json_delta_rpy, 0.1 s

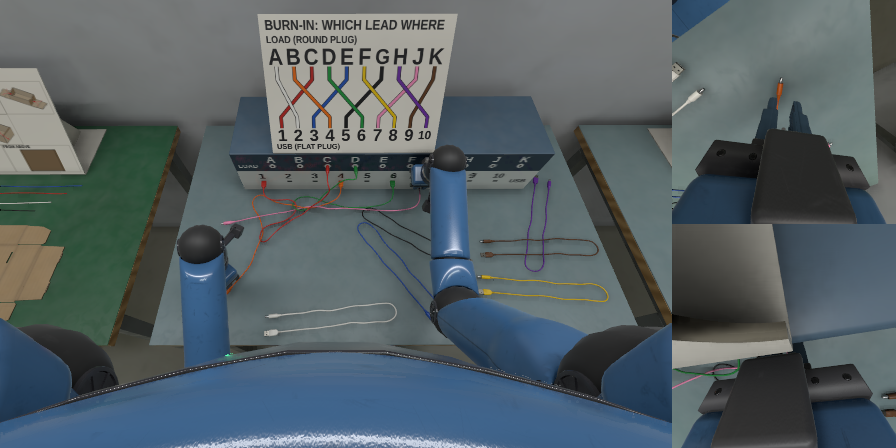R 623 -242 57, 39 0 -92, 0 -100 0, 13. L 326 277 69, 1 16 -99, 61 78 13, 21. Base. Head 0 62. Camera 96 0 803, 47 0 -88, 0 -100 0

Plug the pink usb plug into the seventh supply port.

{"right": {"grip": 0.00}}
